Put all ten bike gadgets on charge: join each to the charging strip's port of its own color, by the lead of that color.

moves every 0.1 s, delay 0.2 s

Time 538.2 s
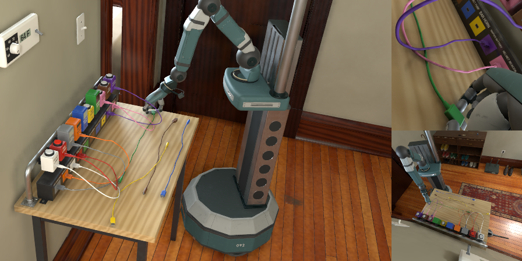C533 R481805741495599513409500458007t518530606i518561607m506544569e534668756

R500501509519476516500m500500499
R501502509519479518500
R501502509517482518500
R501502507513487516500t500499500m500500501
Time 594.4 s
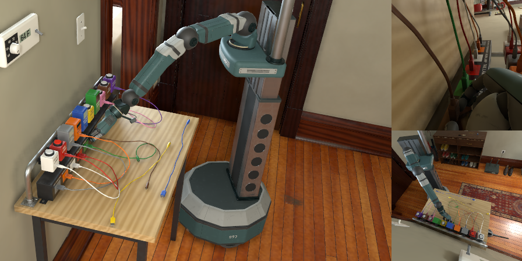C533 R422796666433574510480495402011t518528606i518564607m506545564e513700732

Ri498503501m500501507
R500499500500500500500t499501499i499500500m500500505
R501499499t500504499i500497499m500499500
R501499499t500507498i501493498m500500497
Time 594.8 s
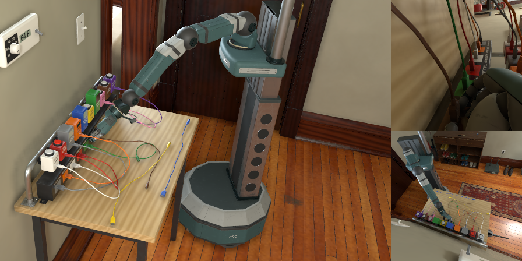C533 R422796666433574510480495402014t518527606i518567607m506544572e513700732

Rt500507498i501493498m500500497
Rt500497501i500502501m500500502
R503500499m500500502
R507500498500499500500t500494502i499505502m500500502
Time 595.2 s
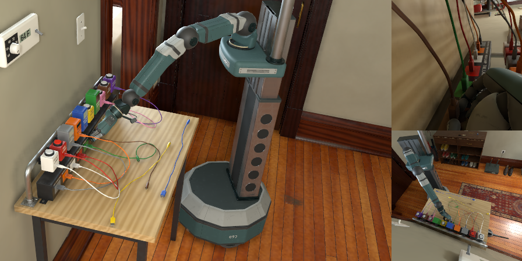C533 R422796666433574510480495402006t518532605i518562606m506544572e513700732

R510501498t500498501i500502501
R513502497500499500500
R513502497500498500500t500501500i500499500
R511501497
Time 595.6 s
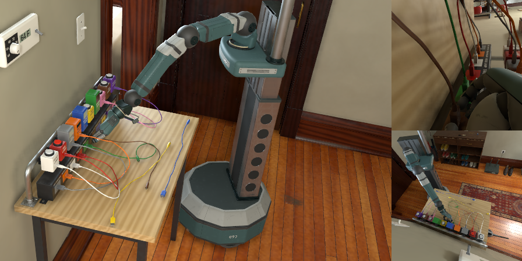C533 R425796665433574509482495402013t518527607i518567608m506543574e514698731

R508502499
R504501499
hold
hold
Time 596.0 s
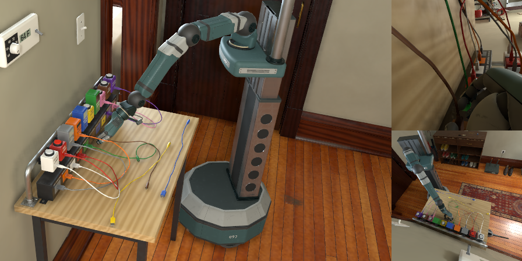C533 R429797664433574508483495402012t518528607i518566608m506543574e515696730

hold
R500498500t500505500i500495500
R500497500
Ri501495500
R500499500i501496500
Rt500501500
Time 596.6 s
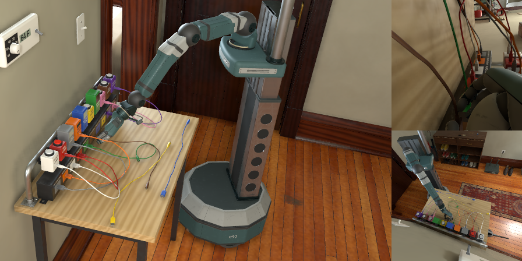C533 R429796664433574507483495402007t518531607i518563608m506543574e515695730

Rt500502500i500498500
Rt500501499
Rt500502498i500496498m500500499
Rt501506496i501493496m500500497
Rt501508496i502491495m500500497
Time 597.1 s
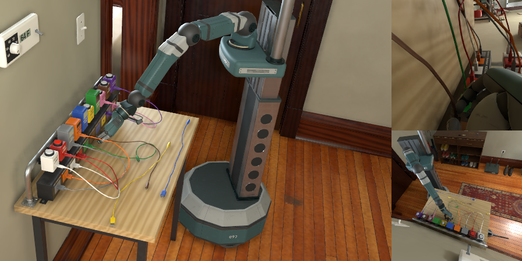C533 R429796664433574507483495402002t518534607i518559608m506543574e515695730

Rt500500502i500503502m500500502
R498500500i499504502m500500502
R495500501t499499502m500500502
R493501502
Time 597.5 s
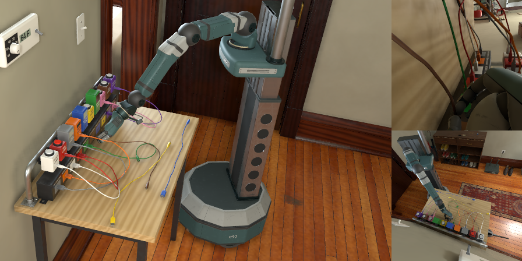C533 R429796664433574507483495402000t518537605i519555607m506543572e515695730

R491500503500501500500i499500500
R490500503i500499500
R490500503i500500501
R492501502500501500500t496498501
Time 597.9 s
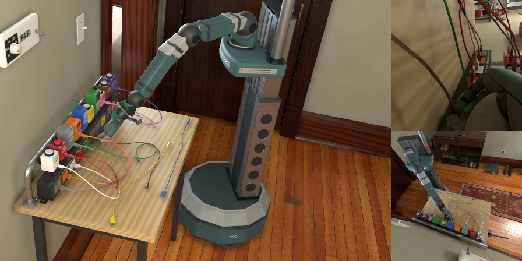C533 R428797664433574508483495402000t520537606i518558607m506543574e514696730

R491500502t496498502
Rt495498502
R492501502i499502503
R495502501t494498502
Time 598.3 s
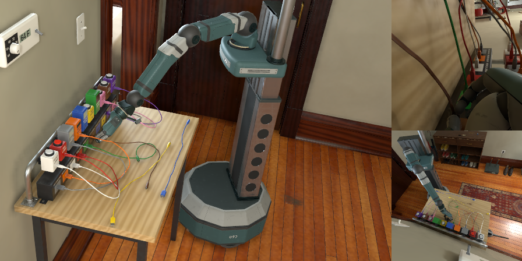C533 R427796664433574509483496402000t520536606i519557606m506543574e514697731

R499502500500500500500t494497502
R502502500t494497502i499502503
R504501499500500500500t494496503
R503501498i499502502
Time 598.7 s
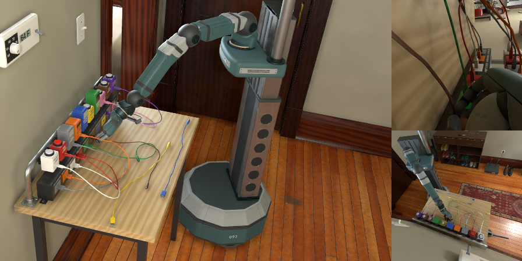C533 R428796665433574508483495402000t519537606i519558607m506543574e514696730

R501500498500500500500i499500500
R501500499t498497502i500499499
R500500499500500500500t499497501i500499498
Rt500492501i500505499
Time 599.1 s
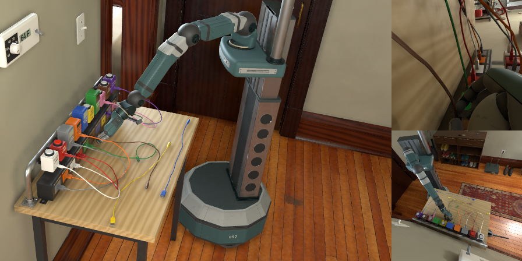C533 R429797665433574508483495402001t515536607i518559610m506543574e514695730

Rt500486502i499509499
Rt501486502
Rt502496499
R501499501t503503497
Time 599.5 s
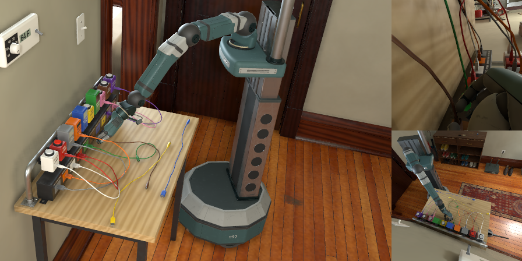C533 R429797664433574508483495402011t514528608i518564608m506543574e515696730

R504495500i500501500
R509489500500499500500
R519481502
R527475510500499499500
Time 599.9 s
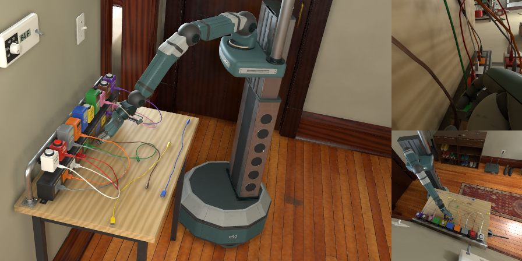C533 R429796664433574508483495401016t517525607i517568608m506543574e515694730

R531475527500501499500
R533480545500503498500
R533484555500505497500
R533484557500506497500
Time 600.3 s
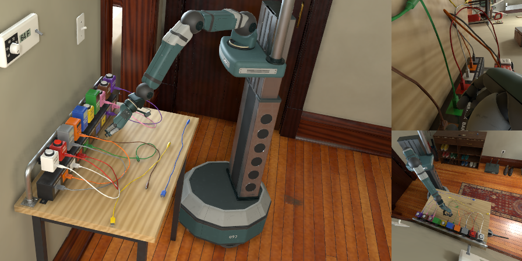C533 R439787669434574507484495401015t517525606i517568608m506543574e517678730

R533484558500506497500
R533485559500507498500
R532485561500507497500
R531486561500508497500
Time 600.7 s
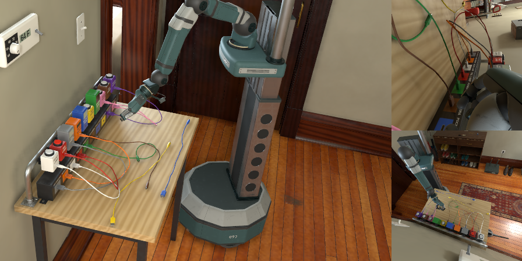C533 R453780691437577511477495403015t517526606i517568608m506543574e519659738

R529487561500509497500
R529488562500510497500
R527488563500511497500
R526490563500512497500
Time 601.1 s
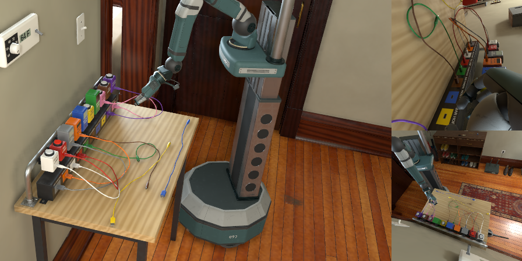C533 R464775712440579516469495405015t517526606i517568608m506543574e522647747

R523492564499514497500
R518493565499515497500
R504495567499518497500
R491497569499520497500
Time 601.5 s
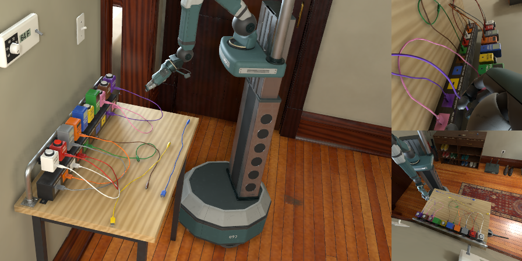C533 R476770741447581525452496412015t517526606i517568608m506543574e523639758

R487498570499521497500
R490498571499521497500
R495497571499521498500
R499496571498521498500
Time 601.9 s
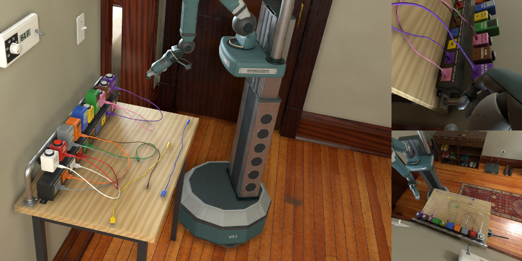C533 R475769767459584535431496428015t517526606i517568608m506543574e522635773

R504496570498521498500
R508495570498521498500
R513494569498520498500
R517493567498520498500
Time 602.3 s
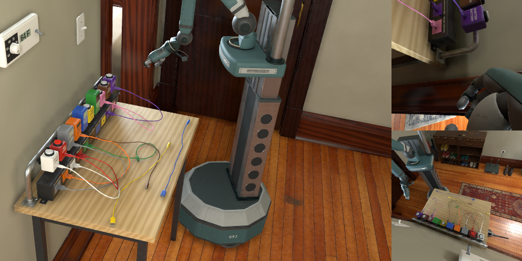C533 R474767791471586542415497448015t517526606i517568608m506543574e523633788

R518493565498520498500
R515492564497520498500
R507492561498517499500
R500493556498514499500
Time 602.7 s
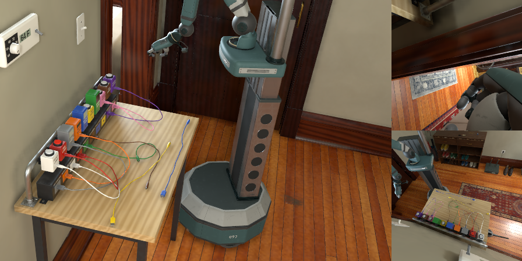C533 R480765820488588545403498477015t517526606i517568608m506543574e529630801

R497495542499510499500
R498496528499506499500
R500498514500503500500
R500499506
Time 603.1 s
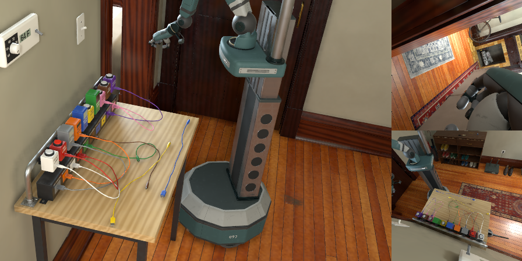C533 R480762840498590543400500497015t517526606i517568608m506543574e534629809

hold
hold
hold
hold
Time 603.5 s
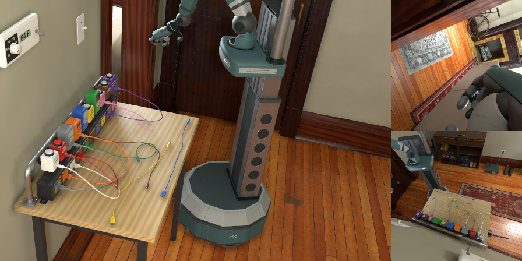C533 R480761844499590543400500499015t517526606i517568608m506543574e534629811

hold
R501500500
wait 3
B500500501
B499500506
B497500512
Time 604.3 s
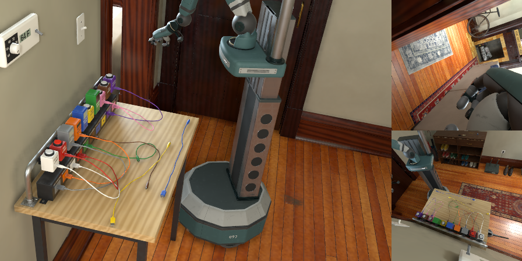C533 R480761844499590544400500499015t517526606i517568608m506543574e534629811

B496500520
B495500526
B494500533
B492500539
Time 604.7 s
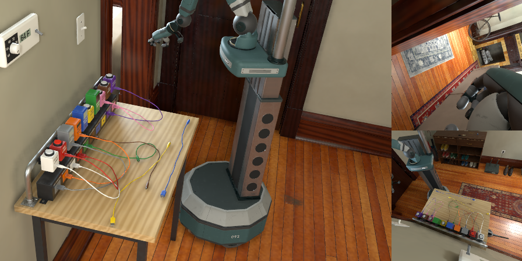C533 R480761840498590543400500495015t517526606i517568608m506543574e535629809

R500500499 B491500545
B489500551
B488499557
B487499562
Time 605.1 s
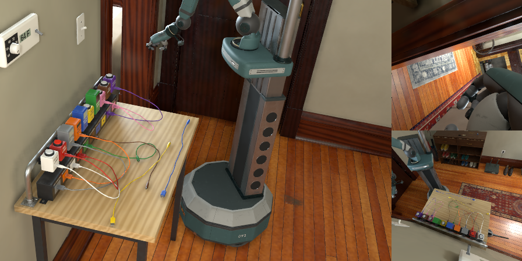C533 R477761827493590543401500484015t517526606i517568608m506543574e536629803

B487499566
B486499570
B485499574
R500500499 B484499578
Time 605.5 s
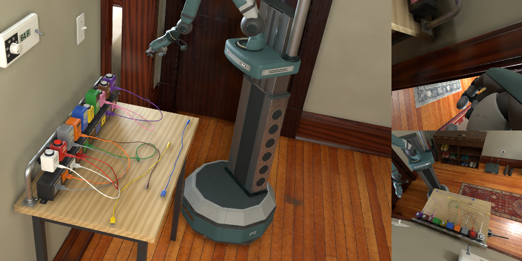C533 R477762806485590541406500466015t517526606i517568608m506543574e539629794

B483499582
B483499584
B483498586
B482498588
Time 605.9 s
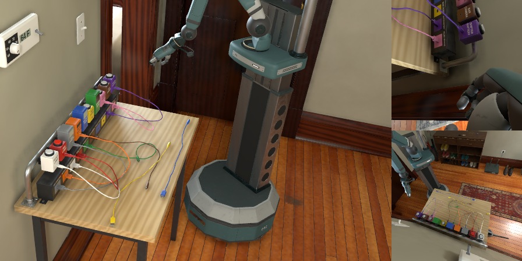C533 R483762781476590536416500446015t517526606i517568608m506543574e545629783

B482498589
B482498588
B482498589
B481498589
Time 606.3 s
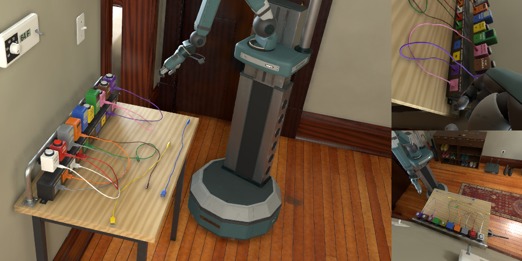C533 R495762755468590529432500426015t517526606i517568608m506543574e555629773

B482498589
B482498586
B483498584
B483498581
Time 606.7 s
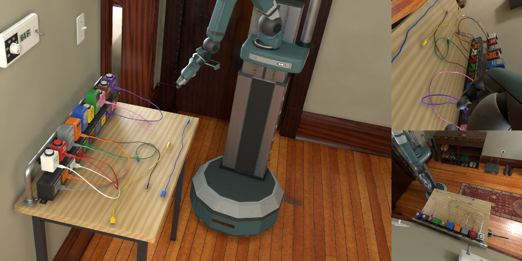C533 R514761733461590520453499412015t517526606i517568608m506543574e567629766

B484498579
B485498576
B486498573
B486499568
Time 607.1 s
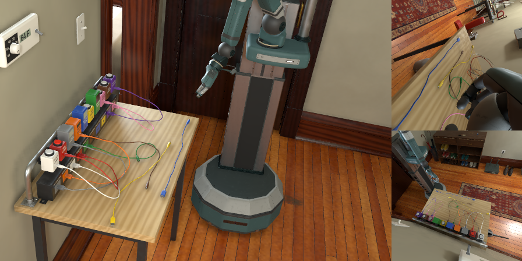C533 R535762718458590510475500403015t517526606i517568608m506543574e579629762

R500500500 B487499563
B488499558
B490499554
B491499549
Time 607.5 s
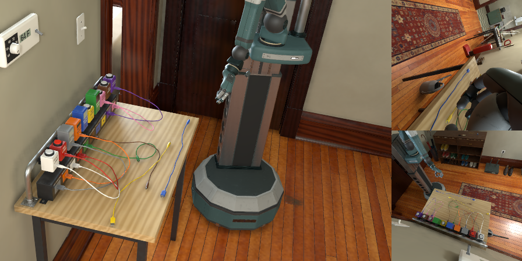C533 R555761709457590502494499400015t517526606i517568608m506543574e591629761

B492499542
R499500500 B493499536
B494499529
B495499523
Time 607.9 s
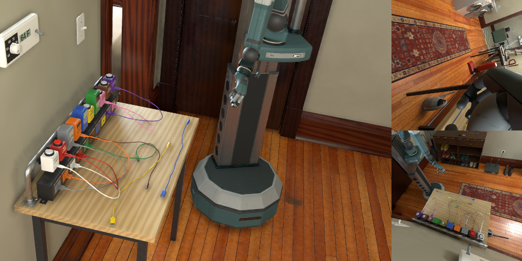C533 R570762706457590496507500400015t517526606i517568608m506543574e598629761

B497499516
B499499510
R500500500
B503499501
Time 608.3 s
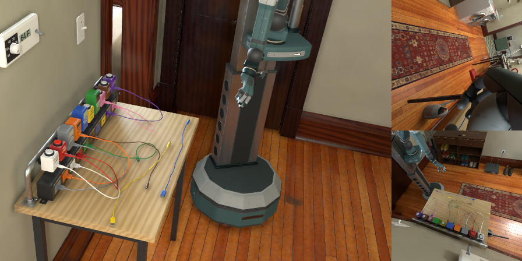C533 R576761705457590494513500401015t517526606i517568608m506543574e602629762

B506499498
B511499497
B515499497
B520499496
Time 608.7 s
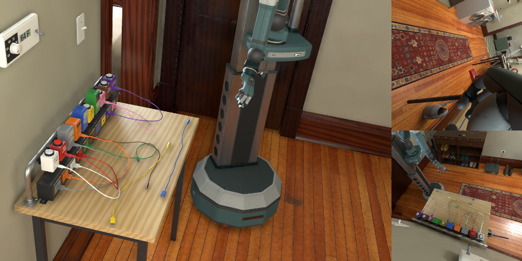C533 R576761704457590494513499401015t517526606i517568608m506543574e602629761

B523499496
B527499495
B531499495
B535500494
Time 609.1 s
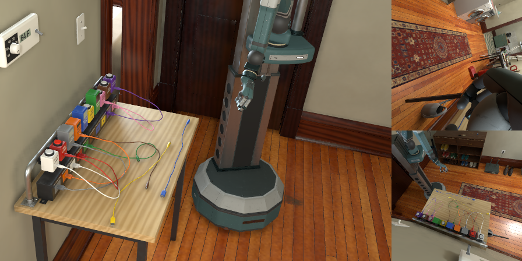C533 R575761697457590495510500400015t517526606i517568608m506543574e603629755

B538500494
B542500491
B545500488
B549500487
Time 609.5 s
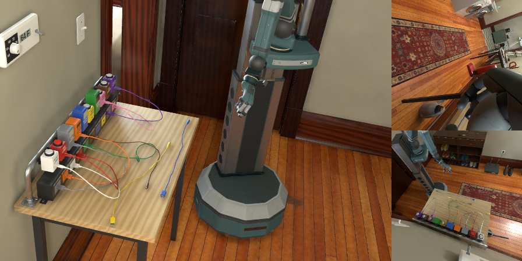C533 R574761684457590497506500400015t517526606i517568608m506543574e604629742

B552500485
B555500483
B558500481
B561500479
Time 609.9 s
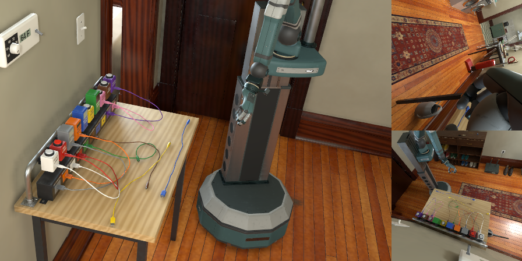C533 R572761667456590499501500400015t517526606i517568608m506543574e605629723

R499500500 B564500477
B566499475
B568499473
B570499472
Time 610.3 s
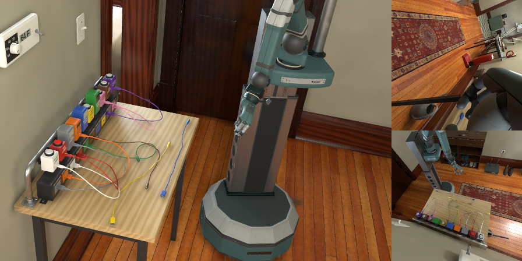C533 R569761645456590502495500400015t517526606i517568608m506543574e605629700

B573499472
B574499470
B576499470
R494508492501500499500 B578498469
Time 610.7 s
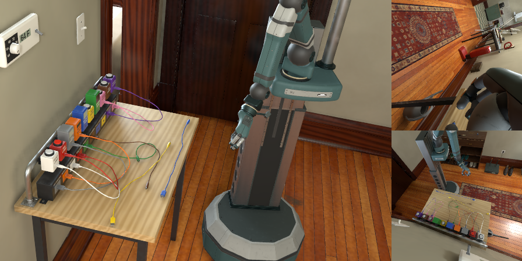C533 R563760623457590505487499401015t517526606i517568608m506543574e603629674

B578498467
B579498468
B579498469
B580498467
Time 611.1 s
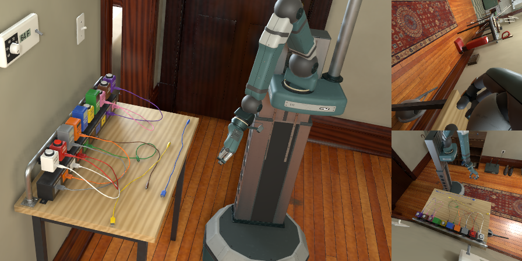C533 R551762598458590509478500402015t517526606i517568608m506543574e597631644

B581498470
B582498469
B581497466
B580497469
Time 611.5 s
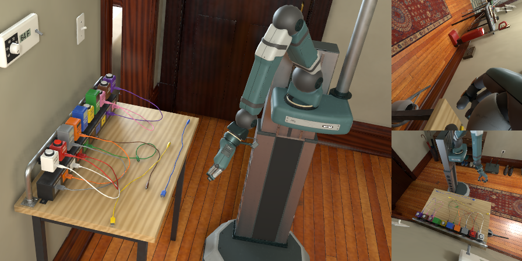C533 R540761573459590513470500405015t517526606i517568608m506543574e590631614

B579497470
B578498471
B577498471
B578497470
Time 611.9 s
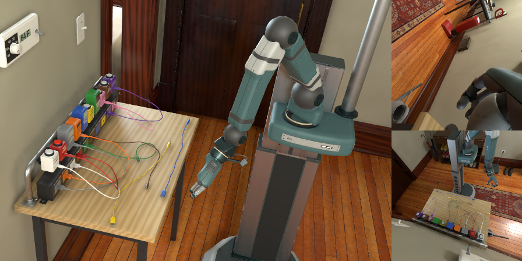C533 R526761549460590517461500408015t517526606i517568608m506543574e579631586

B576497471
B572498473
B571498474
B569498474
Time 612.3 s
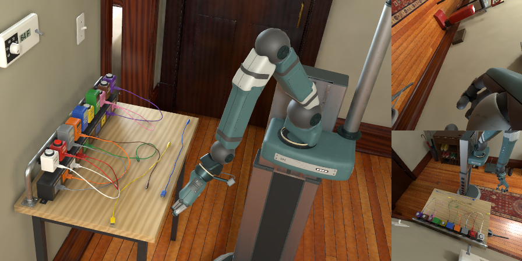C533 R512761527462590520453500412015t517526606i517568608m506543574e568630560

B567498474
B564498476
B562498477
B560498478
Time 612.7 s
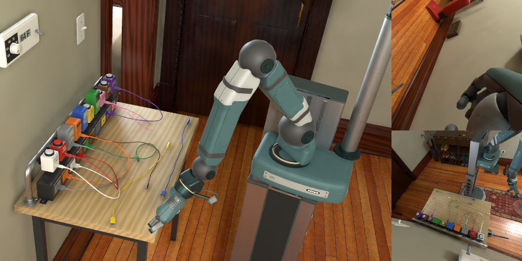C533 R497761507463590523446500416015t517526606i517568608m506543574e555630537

B557498479
B554499480
B550499483
R501501500 B547499483
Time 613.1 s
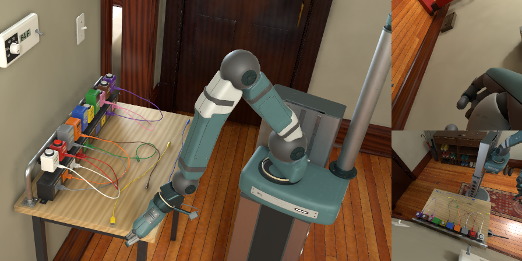C533 R484761494465590526441500419015t517526606i517568608m506543574e542630518

B544499483
B540499486
R500501500 B537499488
B533499489
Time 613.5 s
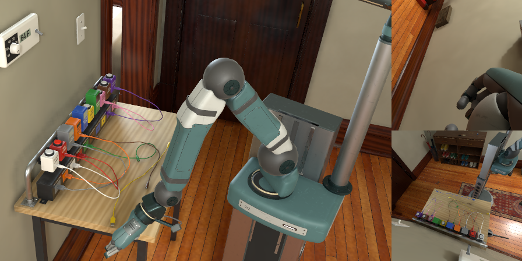C533 R472761483466590527437500422015t517526606i517568608m506543574e531630503

B529500491
B525500493
B521500493
B517500492
